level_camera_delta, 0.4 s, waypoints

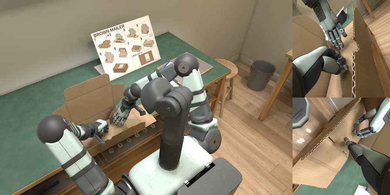R -71 903 798, 35 81 46, -84 49 -22, 25, tips 47 87 62, 23 121 81, 3 129 86, -14 121 83. L -195 937 711, 8 98 17, -37 18 -91, 11, tips 13 -29 104, 18 -53 105, 4 -53 105, -11 -53 102. Base. Camera 1753, 1 70 72, 100 -1 0

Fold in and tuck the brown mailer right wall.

R498500504501499501499t501499500i499500500m500500500r499502498 L498510495498500500530t500530501i500499500m500500500r500500500 B500500500
